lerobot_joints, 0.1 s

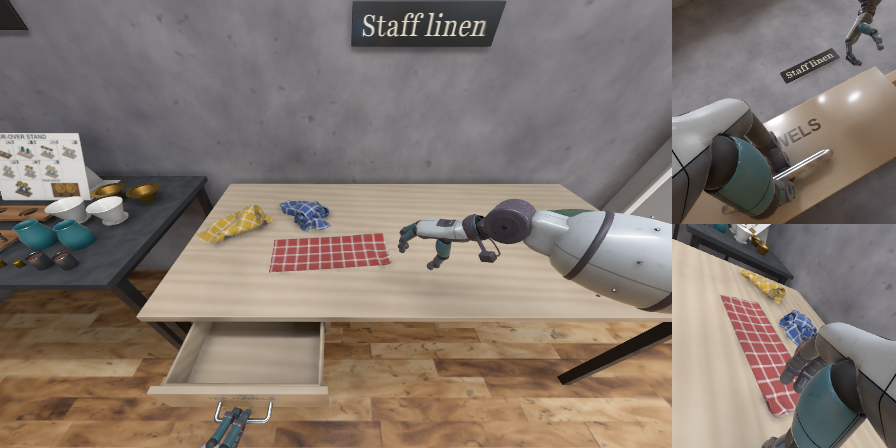R joints 83 70 -72 115 85 -38 -11, 653 -244 950, 10 13 -99, 63 76 16, 70, tips 21 13 153, 30 103 154, 6 103 154. L joints -25 23 -5 103 10 45 4, 322 250 670, 85 -23 -47, -46 11 -88, 0, tips 22 -52 152, 29 -68 154, 6 -58 152. Torso joints 483. Base. Head 0 40. Camera 200 1 1455, 76 0 -64, 0 -100 0
{"right_j1.pos": 82.6, "right_j2.pos": 70.5, "right_j3.pos": -72.2, "right_j4.pos": 114.8, "right_j5.pos": 85.0, "right_j6.pos": -38.4, "right_j7.pos": -11.0, "right_grip.pos": 59, "right_thumb_x.pos": 21.1, "right_thumb_y.pos": 13.0, "right_thumb_z.pos": 153.4, "right_index_x.pos": 29.7, "right_index_y.pos": 103.2, "right_index_z.pos": 154.2, "right_middle_x.pos": 6.0, "right_middle_y.pos": 102.9, "right_middle_z.pos": 154.3, "left_j1.pos": -25.0, "left_j2.pos": 22.7, "left_j3.pos": -4.8, "left_j4.pos": 103.4, "left_j5.pos": 10.3, "left_j6.pos": 45.2, "left_j7.pos": 3.6, "left_grip.pos": 0, "left_thumb_x.pos": 22.5, "left_thumb_y.pos": -51.6, "left_thumb_z.pos": 151.7, "left_index_x.pos": 29.3, "left_index_y.pos": -68.2, "left_index_z.pos": 153.6, "left_middle_x.pos": 6.0, "left_middle_y.pos": -58.3, "left_middle_z.pos": 151.8, "t1.pos": 482.5, "forward.pos": 0.0, "left.pos": 0.0, "turn_left.pos": 0.0, "pan.pos": 0.0, "tilt.pos": 40.1}

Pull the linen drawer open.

{"right_j1.pos": 82.6, "right_j2.pos": 70.6, "right_j3.pos": -72.2, "right_j4.pos": 114.9, "right_j5.pos": 85.0, "right_j6.pos": -38.3, "right_j7.pos": -11.0, "right_grip.pos": 59, "right_thumb_x.pos": 21.3, "right_thumb_y.pos": 12.3, "right_thumb_z.pos": 153.4, "right_index_x.pos": 29.7, "right_index_y.pos": 103.4, "right_index_z.pos": 154.2, "right_middle_x.pos": 6.0, "right_middle_y.pos": 103.1, "right_middle_z.pos": 154.3, "left_j1.pos": -25.7, "left_j2.pos": 22.9, "left_j3.pos": -4.7, "left_j4.pos": 104.0, "left_j5.pos": 10.2, "left_j6.pos": 45.4, "left_j7.pos": 3.5, "left_grip.pos": 0, "left_thumb_x.pos": 25.7, "left_thumb_y.pos": -80.2, "left_thumb_z.pos": 138.1, "left_index_x.pos": 28.9, "left_index_y.pos": -47.9, "left_index_z.pos": 144.6, "left_middle_x.pos": 6.2, "left_middle_y.pos": -53.9, "left_middle_z.pos": 149.0, "t1.pos": 482.7, "forward.pos": -0.1, "left.pos": 0.0, "turn_left.pos": 0.0, "pan.pos": 0.0, "tilt.pos": 40.0}
